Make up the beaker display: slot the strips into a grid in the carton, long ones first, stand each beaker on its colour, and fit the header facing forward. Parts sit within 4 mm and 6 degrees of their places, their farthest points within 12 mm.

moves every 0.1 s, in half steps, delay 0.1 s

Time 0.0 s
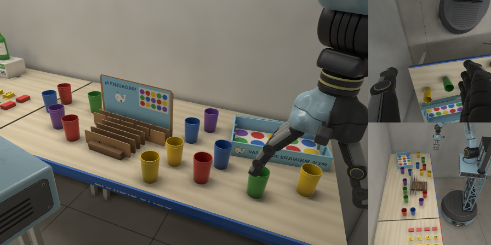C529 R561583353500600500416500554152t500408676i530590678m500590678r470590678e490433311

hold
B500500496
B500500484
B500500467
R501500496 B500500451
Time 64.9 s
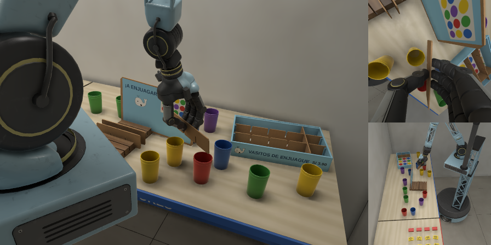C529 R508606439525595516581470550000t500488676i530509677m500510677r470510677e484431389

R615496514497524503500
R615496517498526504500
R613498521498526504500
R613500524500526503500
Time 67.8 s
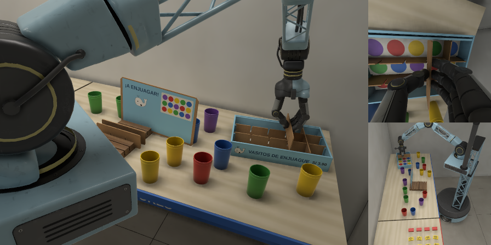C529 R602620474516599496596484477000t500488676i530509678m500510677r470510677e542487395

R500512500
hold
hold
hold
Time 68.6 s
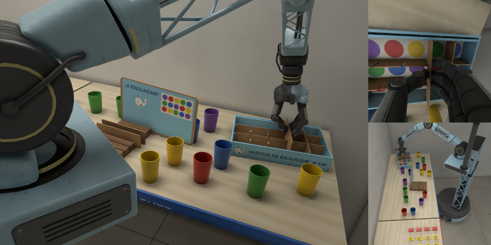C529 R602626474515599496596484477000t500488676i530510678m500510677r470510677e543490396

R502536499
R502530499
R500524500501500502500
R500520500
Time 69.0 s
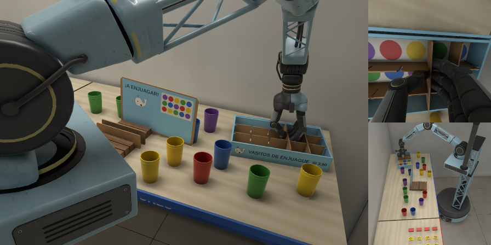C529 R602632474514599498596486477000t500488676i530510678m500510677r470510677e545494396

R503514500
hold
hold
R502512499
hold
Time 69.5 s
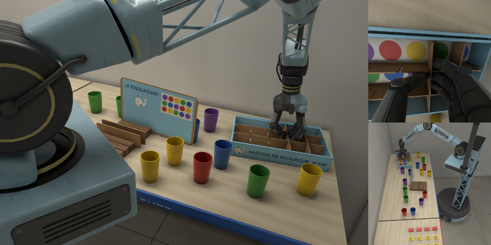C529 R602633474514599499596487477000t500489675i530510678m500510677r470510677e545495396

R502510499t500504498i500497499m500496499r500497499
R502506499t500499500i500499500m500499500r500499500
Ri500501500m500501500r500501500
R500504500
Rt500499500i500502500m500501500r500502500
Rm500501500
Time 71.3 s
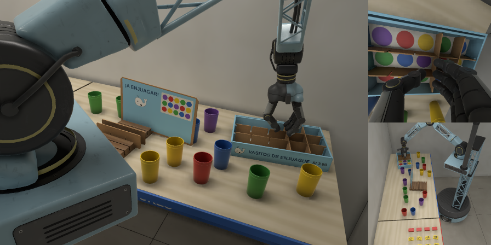C529 R592620469517599500598483488015t500480675i530518678m500518678r470518678e541480391

R397476447497474497500e451414478
R396478448497476497500e448422483
R394480450497476497500e444428489
R392484454499476496500r500499500e439432495
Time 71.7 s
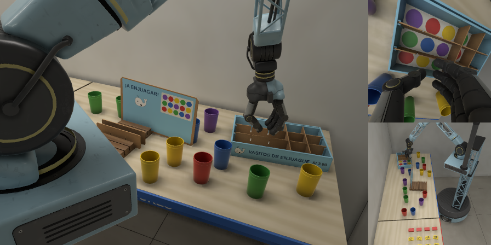C529 R572616458520598503598480505015t500480675i530518678m500518678r470518678e531462387

R391486458499474496500t500501500i500499500m500499500e434436502
R389490462499476496500t500500501i500500499m500500501e428444510
R388490467499476496500t500501500i500499500m500499500e423450516
R386494471499476496500i500501500m500501500e415454523
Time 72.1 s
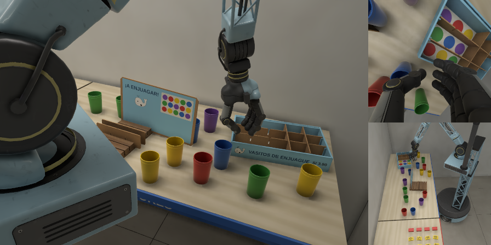C529 R547613449523597507594476524014t500480676i530517678m500518678r470517678e512446388

R384496476500476497500m500500499e422462522
R383500480500476497500m500501500e437470515
R384500484500476497500e439476517
R383502487500474497500e434480523
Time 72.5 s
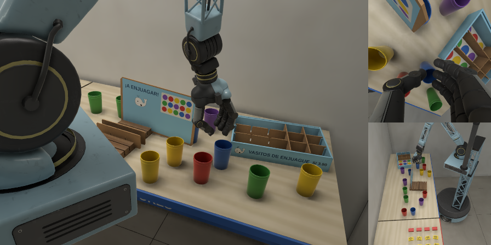C529 R524612445525596512588473539014t500480675i530518678m500518678r470517678e497439393

R383502495501474494500e439486524
R383504500501476494500
R385504508502476496500
R385502514503476497500
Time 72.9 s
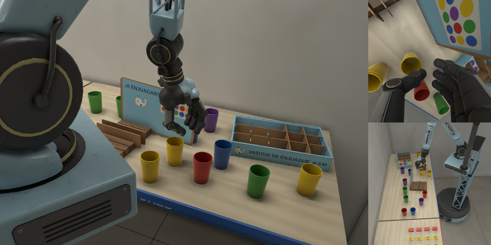C529 R504612445526595516580469552014t500480675i530518678m500518678r470517678e489437396

R384502522503474497500
R385502527503474497500t500499500r500501500
R389502534503474497500t500502500i500498500m500499500r500499500
R391500537503476497500t500500501i500499500r500500501
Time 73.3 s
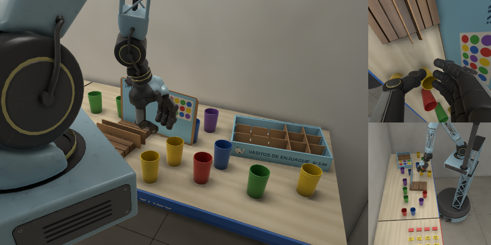C529 R481613449525594523569466564014t500480675i530518678m500518678r470518678e482438401

R393500543505476496500t500502500i500499500r500499500
R393502546505474496500t500499500
R396508549505474496500
R397514548503474497500
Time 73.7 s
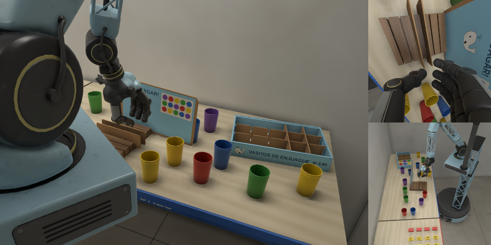C529 R456613459523593530554462575013t500481676i530517678m500517678r470517678e469441410

R409526541503474497500e475540549
R426536532506474498500e489548553
R456542518504482499500t500501500e504548549
R481540508503490500500e510542538
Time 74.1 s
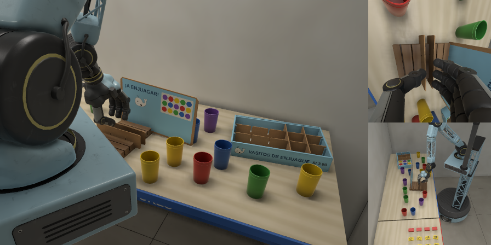C529 R442619466519591536541459582014t500480676i530517678m500517678r470517678e465447417

R497526503e512526521
Re506510508
hold
hold
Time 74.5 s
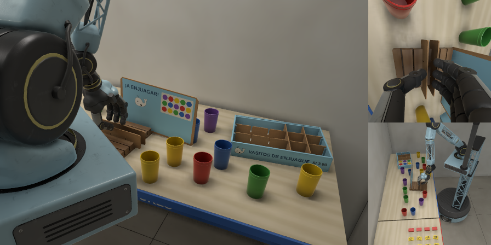C529 R440623467518591537539459583013t500481676i530517678m500517678r470517678e466453423

hold
R503510500500498500500
R503522500
R504530502
R501530502
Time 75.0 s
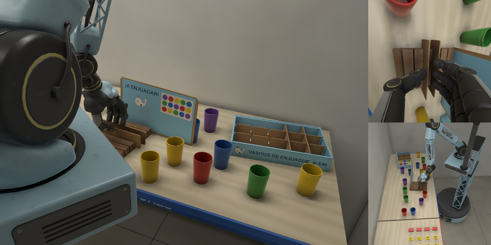C529 R441625467518591537538459583013t500481676i530517678m500517678r470517678e467454424

R501526502
R500522500
R500514500
hold
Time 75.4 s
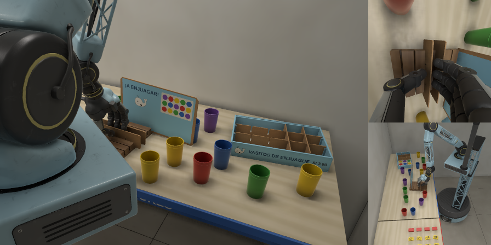C529 R441631467518591537538459583013t500481676i530517678m500517678r470517678e468460428

Ri500501500r500501500
Rt500501500i500499500m500499500r500499500
Rt500505500i500496500m500496500r500496500
hold
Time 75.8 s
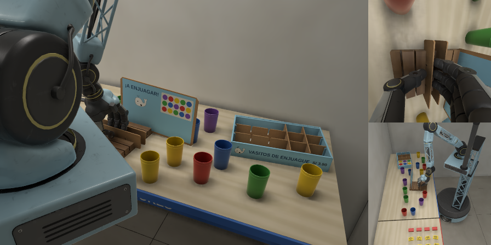C529 R441631467518591537538459583012t500481676i530516678m500516678r470517678e469460429

Rt500505500i500495500m500496500r500496500
Rt500505500i500495500m500496500r500495500
Rt500505500i500495500m500496500
Rt500499500i500501500m500495500r500495500
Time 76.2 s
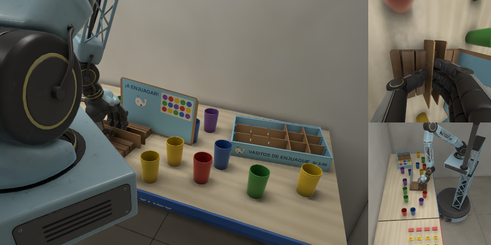C529 R441631467518591537538459583002t500486676i530511678m500512678r470511678e469460429

Rt500503498i500498499m500499499r500499499
Rt500508496i500496498m500498498r500497498
Rt500513495i500494498m500496498r500496498
Rt500512495i500494498r500495498
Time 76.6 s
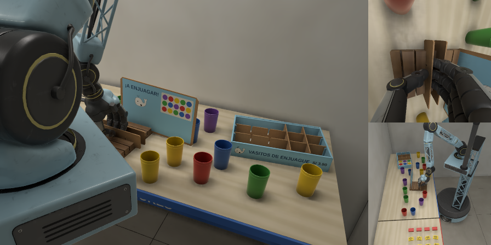C529 R441631467518591537538459583000t500487676i530510678m500511678r470510678e469461429

Rm500495498
hold
hold
R500486500
R500472500
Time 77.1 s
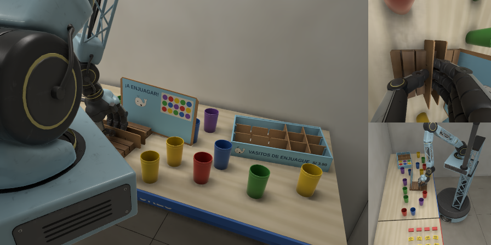C529 R441631467518591537538459583000t500488675i530510678m500510678r470510678e469461429

R500462500
R503460497
R511458494500502500500
R523454481498506501500
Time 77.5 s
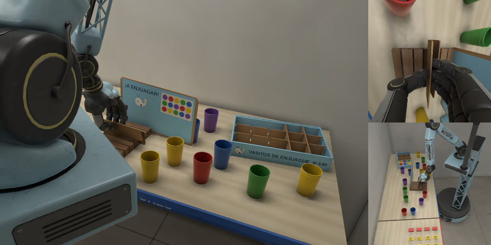C529 R441623467518591537539459583000t500488675i530510678m500510677r470510678e467452422

R545450460498514501500
R567450443497522503500
R578456431495526504500
R584462429495526504500
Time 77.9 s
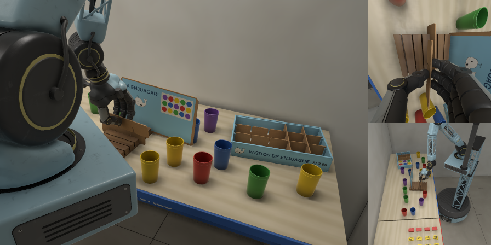C529 R453613457521592533550461578000t500488675i530510678m500510677r470510678e470441410

R589468432494528502500e529458435
R597472439494528502500e529462438
R603476449495530504500
R607480457495530504500
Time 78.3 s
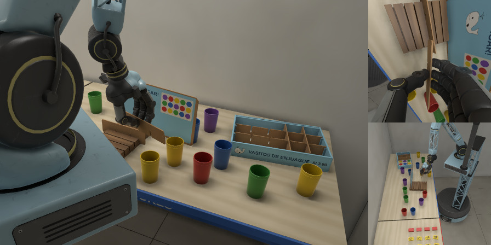C529 R469608445524593526563464569000t500488675i530510678m500510677r470510678e474434400

R611486469495530504500
R616488478495528504500
R617492485495528504500
R617494492497528503500
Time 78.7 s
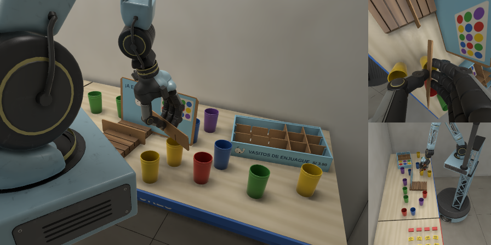C529 R492605439525595519576469556000t500488675i530510678m500510677r470510678e479430391

R618496499497528503500e541508487
R618498509497528503500e558516486
R619500516498528504500e575524485
R617502526498528504500e584530486
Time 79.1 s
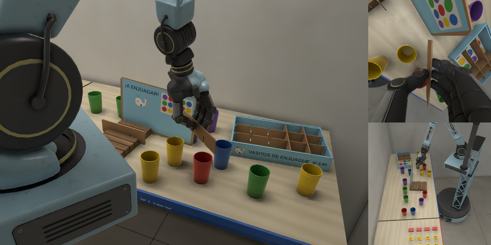C529 R515605439526596512587472541000t500488675i530510678m500510677r470510678e487431387

R615504533498530504500e586536489
R611504541498530504500e583544491
R609506548498528504500e580548497
R606508553501528504500e575554503
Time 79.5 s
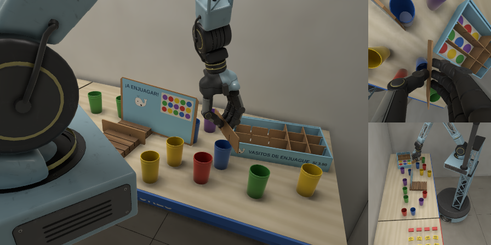C529 R541606447523597504595476520000t500488675i530510678m500510677r470510678e509441384

R603510560501528504500e569558511
R600510563501526504500e562562516
R598510567501526504500e557566523
R597512568501526504500e553570527
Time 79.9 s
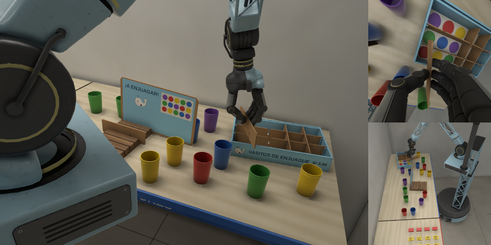C529 R561608460520598500598480502000t500488675i530510678m500510677r470510678e523454387

R595516569503528503500
R594518568501526502500
R586522561501524502500
R573526551501520502500
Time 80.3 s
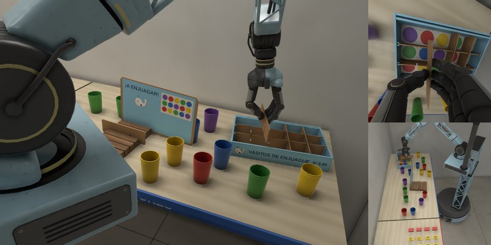C529 R580611473516599496597483484000t500488675i530510678m500510677r470510678e533470393

R545532533503512500500e520556528
R520530518e508532519
R504520505502500499500e500512510
Rt500510496i500494497r500494497
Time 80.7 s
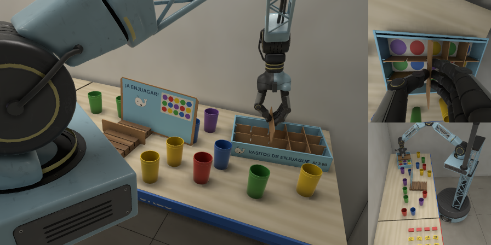C529 R586617478515599496596484478000t500488675i530510678m500510677r470510678e536479397

hold
hold
hold
hold
R499508498498502501500
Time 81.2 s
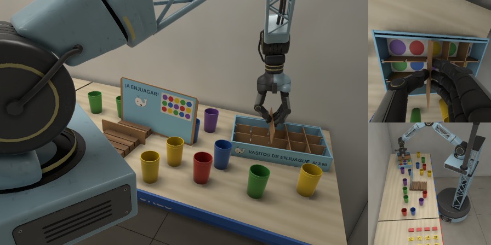C529 R586617478515599497596484478000t500488675i530509677m500510677r470510677e536478397

R499514498498504504500
R499520498
R502518499
R502516499
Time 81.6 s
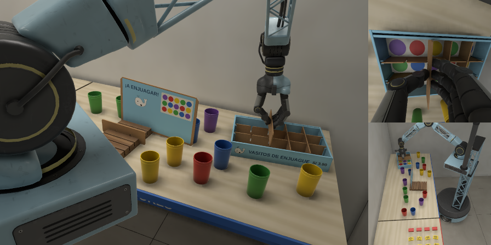C529 R586620478513599495596486477000t500488675i530509677m500510677r470510677e537481398

R500516500
R500514500
hold
hold
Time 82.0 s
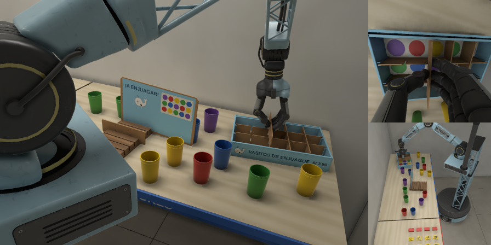C529 R586622477513599495596486477000t500488675i530509677m500510677r470510677e537483398

hold
R502514499500500503500
R502526499501498504500
R503540497501498504500
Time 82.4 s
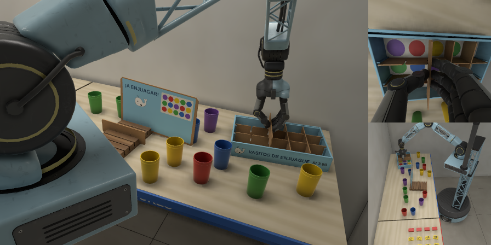C529 R586624477513599495596487477000t500488675i530509677m500510677r470510677e539485398

R503542497502498506500
R502540499
R503534500
R500526500e502516509
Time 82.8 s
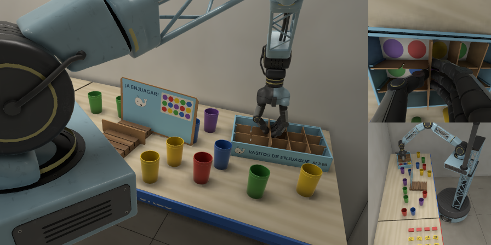C529 R586630477510599496597490478000t500488675i530509677m500510677r470510677e541489398

R500520500r500495499e499510508
R500514500
hold
hold
